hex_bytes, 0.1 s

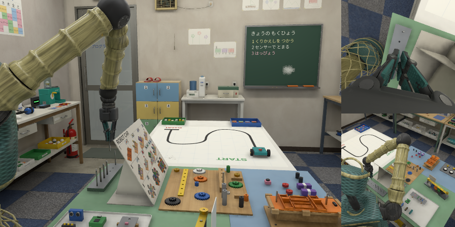R -304 380 1418, 0 100 0, 99 0 -13, 7. Base. Camera 1309, 0 18 98, 100 1 0

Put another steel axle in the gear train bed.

8008058B6800800800FFF800800800
